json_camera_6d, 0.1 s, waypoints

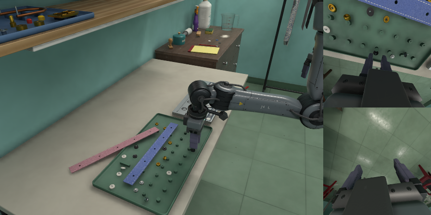R 844 -186 1354, 1 85 52, 97 -12 19, 94. L 125 131 902, 0 85 52, 37 -49 79, 26. Base. Camera 627, -1 -85 -52
{"right": {"position": [0.844, -0.186, 1.354], "rotation": [-0.228, -0.505, 0.832, 0.974, -0.124, 0.191], "gripper": 0.094}, "left": {"position": [0.125, 0.131, 0.902], "rotation": [-0.929, -0.190, 0.316, 0.369, -0.486, 0.792], "gripper": 0.026}, "base": [0.000, 0.000, 0.000]}

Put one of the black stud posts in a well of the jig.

{"right": {"position": [0.844, -0.182, 1.357], "rotation": [-0.227, -0.506, 0.832, 0.974, -0.124, 0.191], "gripper": 0.094}, "left": {"position": [0.125, 0.134, 0.904], "rotation": [-0.930, -0.190, 0.316, 0.369, -0.486, 0.792], "gripper": 0.026}, "base": [0.000, 0.000, 0.000]}
